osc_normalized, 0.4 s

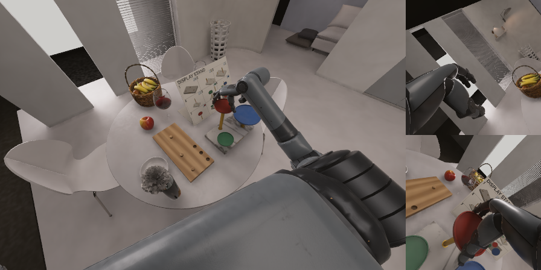R 546 -343 961, 6 -2 -100, 87 50 4, 96, tips 16 -14 121, 29 102 124, 6 103 125, -17 95 121. L 614 361 1238, 61 -9 -79, -77 19 -61, 60, tips 17 -9 124, 27 -85 125, 6 -85 125, -16 -85 121. Base. Head -24 55. Camera 116 -30 1449, 52 -23 -82, -41 -91 0

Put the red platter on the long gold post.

[0.017, -0.007, -0.052, 0.000, 0.000, 0.000, -0.74, 0.007, 0.001, 0.000, 0.000, 0.005, -0.007, 0.000, 0.000, 0.000, 0.000, 0.000, 0.000, 0.000, 0.000, 0.000, 0.000, 0.000, 0.000, -0.26, 0.000, 0.000, 0.000, 0.000, 0.000, 0.000, 0.000, 0.000, 0.000, 0.000, 0.000, 0.000, 0.000, 0.000, 0.000, 0.000, 0.000]
